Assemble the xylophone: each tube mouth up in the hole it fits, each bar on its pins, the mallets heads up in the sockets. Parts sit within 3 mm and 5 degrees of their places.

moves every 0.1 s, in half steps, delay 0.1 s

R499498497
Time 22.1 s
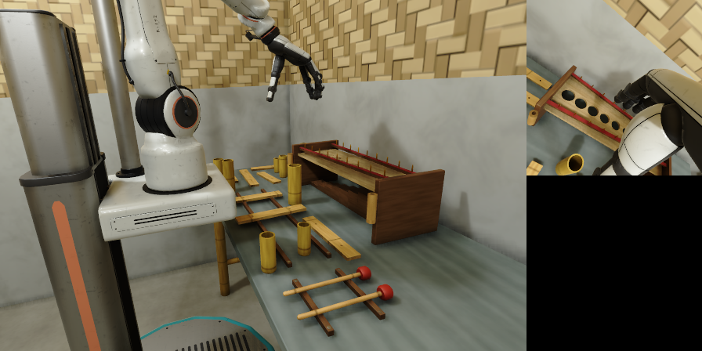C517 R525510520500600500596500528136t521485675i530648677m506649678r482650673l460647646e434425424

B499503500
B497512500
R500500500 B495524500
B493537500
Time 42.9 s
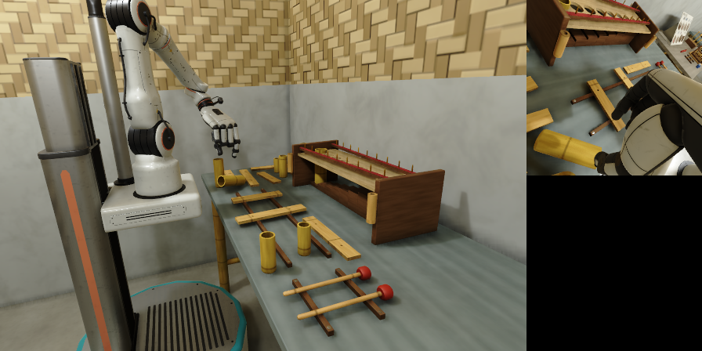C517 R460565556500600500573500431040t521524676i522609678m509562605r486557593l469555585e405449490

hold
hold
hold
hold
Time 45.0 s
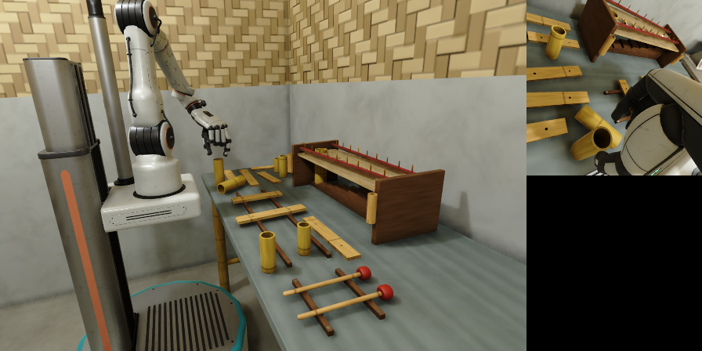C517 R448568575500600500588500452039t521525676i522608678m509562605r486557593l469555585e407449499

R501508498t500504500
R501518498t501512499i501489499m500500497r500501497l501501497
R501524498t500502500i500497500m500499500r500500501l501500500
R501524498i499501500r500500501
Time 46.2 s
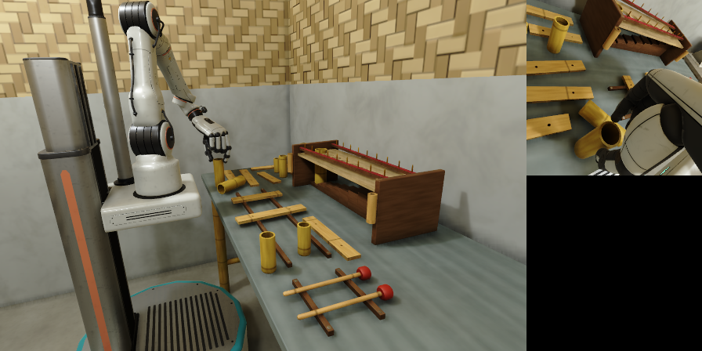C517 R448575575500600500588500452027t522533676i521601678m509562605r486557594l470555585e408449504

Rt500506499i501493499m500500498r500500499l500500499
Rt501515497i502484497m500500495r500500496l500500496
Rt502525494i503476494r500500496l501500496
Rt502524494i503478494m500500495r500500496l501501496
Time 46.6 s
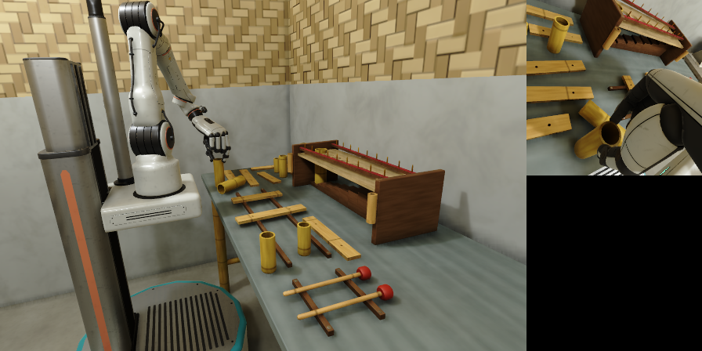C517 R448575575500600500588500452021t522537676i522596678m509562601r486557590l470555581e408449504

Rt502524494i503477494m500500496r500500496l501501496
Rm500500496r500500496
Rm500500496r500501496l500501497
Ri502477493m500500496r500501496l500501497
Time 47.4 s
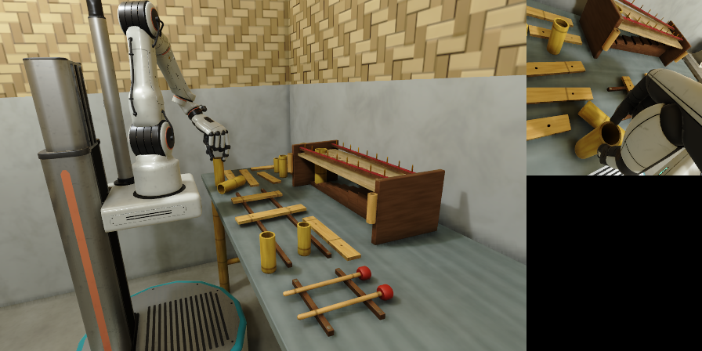C517 R448572575500600500588500452021t522537676i521596678m509562591r486558581l469558573e407449502

R519428491
R540418485
R558418478m500500499r499502499l500501500
R576422472
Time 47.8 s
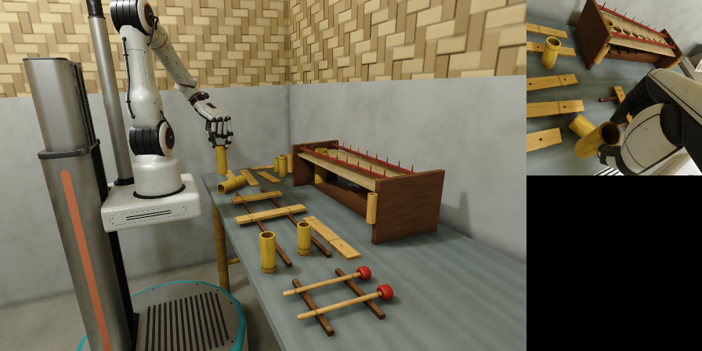C517 R455555572500600500588501452022t522537676i521596678m509564589r486560580l469559572e406449491

R586430468
R592438464
R595442463499498497500
R597448464499496497500
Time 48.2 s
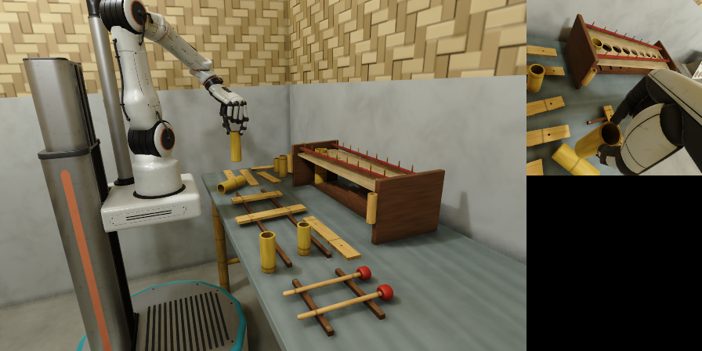C517 R474541565498600500588502453022t522537676i521596678m509564589r485561579l468560572e403449485

R598450462
R600454461500498496500
R600458461500498496500
R600460461498498495500
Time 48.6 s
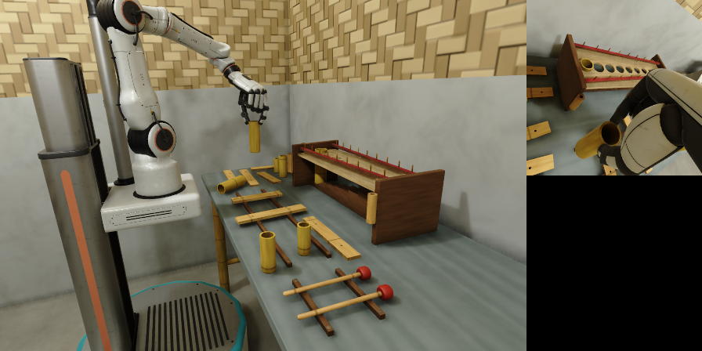C517 R495531557498600501589502455022t522537676i521596678m509564589r485561579l468560572e401449487

R602462462498498495500
R605462461
R606464459499498497500
R603466460
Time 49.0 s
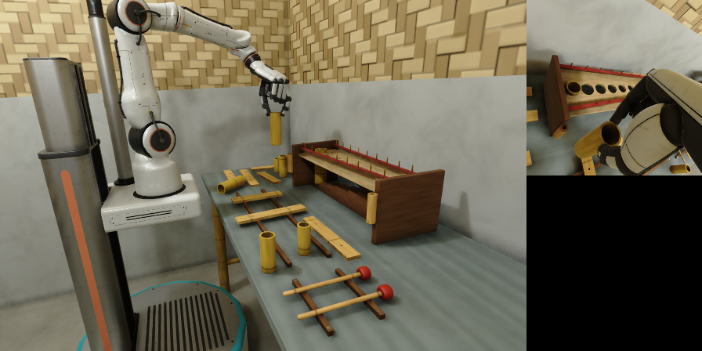C517 R517523549498600500590502457022t522537676i521596678m509564589r485561579l468560572e406449494

R606470459500498496500
R603474460500496496500t501524494
R603480460500496496500
R607488460
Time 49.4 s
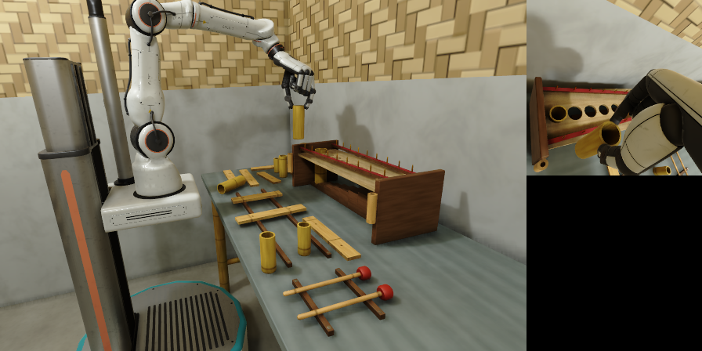C517 R539518541498600500591501459022t521537676i521596678m509564589r485561579l468560572e417449500

R607498460500498496500
R600516461
R591534464
R566554475
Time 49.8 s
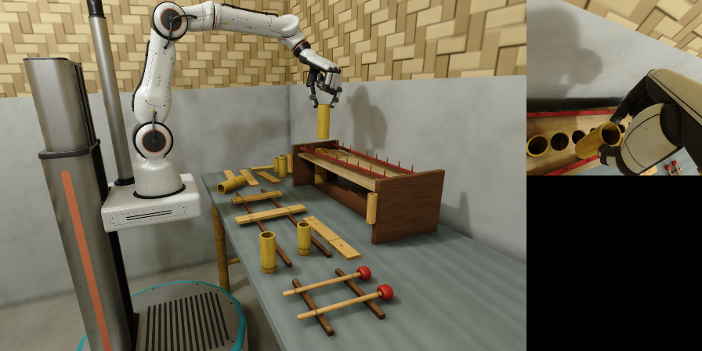C517 R560521533498600500592501460022t521537676i521596678m509564589r485561579l468560572e432453504

R542562484
R519552491
R506536496
R501520498
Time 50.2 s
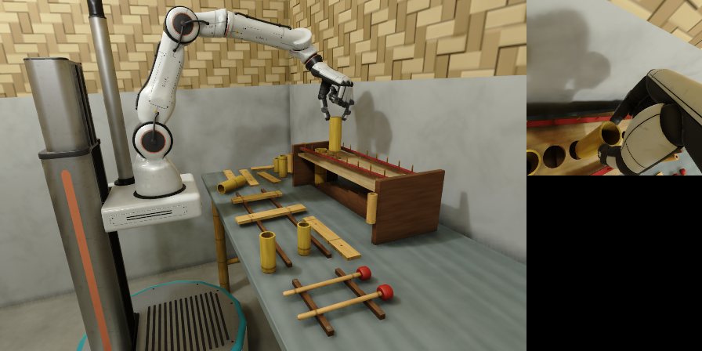C517 R567531531500600500592500460022t521537676i521596678m509564589r485561579l468560572e437455505

R498508499
hold
hold
R500510500
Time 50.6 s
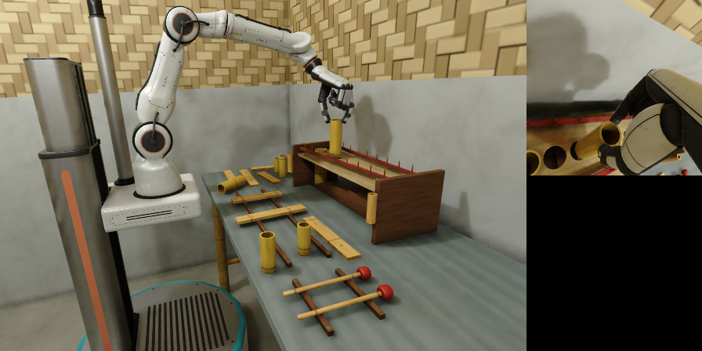C517 R567533531500600500592500460022t521537676i521596678m509564589r485561579l468560572e437455505

R499522502503500499500
R497526501
R498520499
R498518499
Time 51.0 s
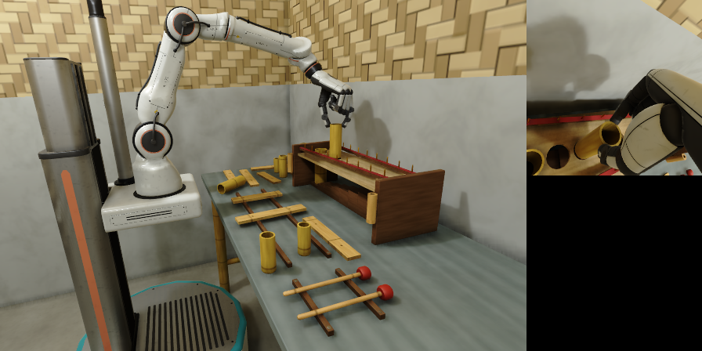C517 R567538531500600501592500460022t521537676i521596678m509564589r485561579l468560572e438455506

R498522499
R497536497
R499548497
R498562499
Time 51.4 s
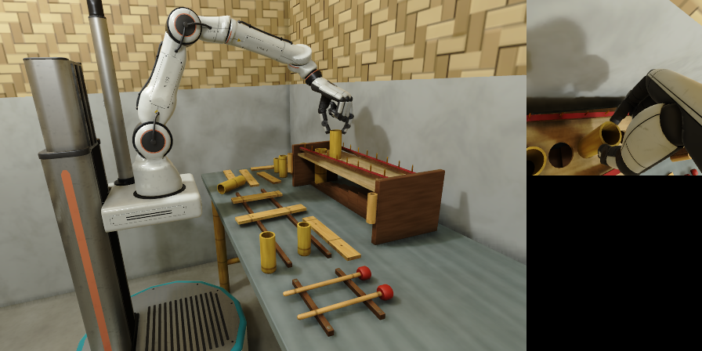C517 R567546531500600501592500460022t521537676i521596678m509564589r485561579l468560572e439456506

R498570499
R496572498
R498564499
R498548499
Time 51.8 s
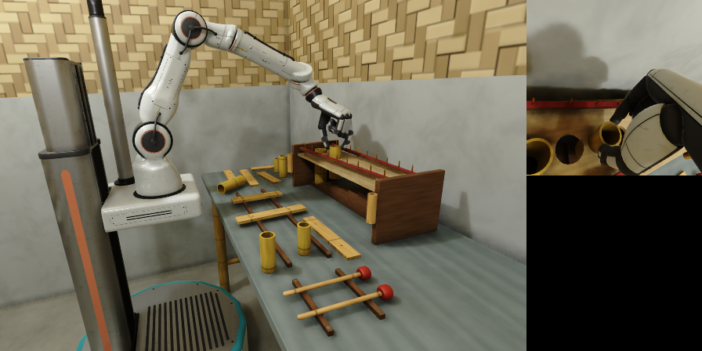C517 R567561531500600501592500460022t521537676i521596678m509564589r485561579l468560572e444458508

R498532499
R498514499
hold
hold
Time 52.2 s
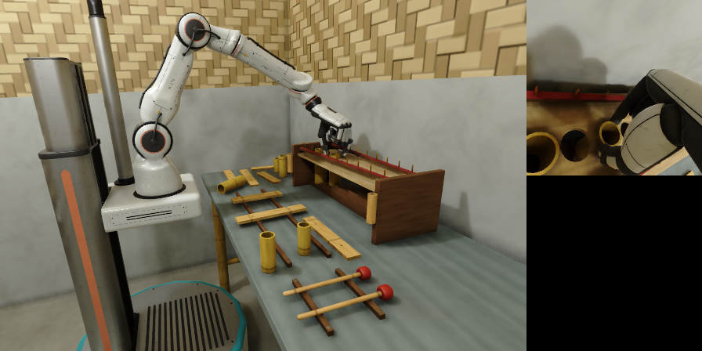C517 R567566531501600501592500460022t521537676i521596678m509564589r485561579l468560572e445459508

hold
Rt501512497i502488497
Rt500499500i500499500
Ri500501500
Rt500499500i500501500
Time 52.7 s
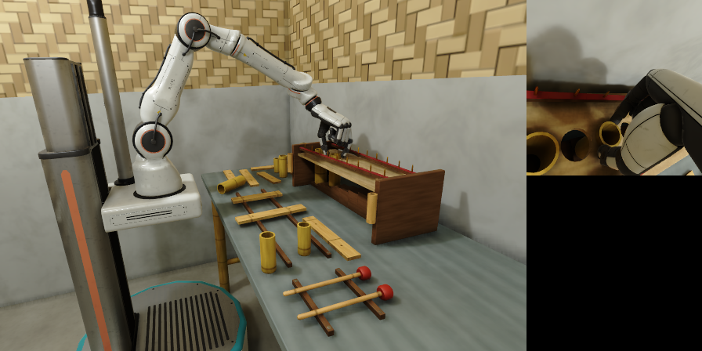C517 R567566531501600501592500460025t521534677i521597678m509564589r485561579l468560572e445459508

Rt500499500i500502500
Rt500498500i500502500
Rt500495500i500505500m500499506r500498505l501497503
Ri500504500m500499508l500498503
